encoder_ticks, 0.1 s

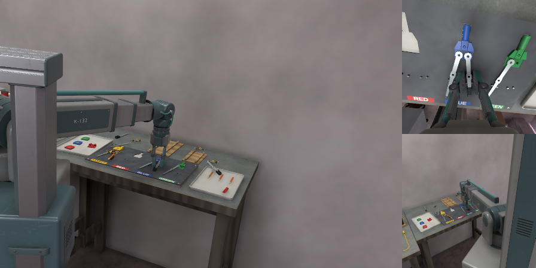R joints 40 84 78 78 0 -85 -26, 520 -393 29, 0 0 -100, -25 -97 0, 19. Torso joints 606. Base. Camera -797 -334 607, 94 -16 -31, -12 -98 13
2502,3009,78,78,2047,1086,1757,19,606,0,0,2048

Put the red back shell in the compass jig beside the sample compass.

2502,3013,78,78,2047,1082,1757,25,606,0,0,2048
